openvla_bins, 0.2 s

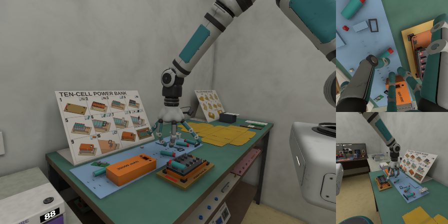R 8 122 669, -4 99 15, -39 13 -91, 27, tips 0 -21 147, 112 -36 130, 12 18 147, -13 18 147, -113 -37 129. Base. Camera 305, 3 -99 -16

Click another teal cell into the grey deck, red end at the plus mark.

124 141 144 129 120 126 43 128 128 128 128 128 128 128 128 128 128 128 128 128 128 128 128 128 128
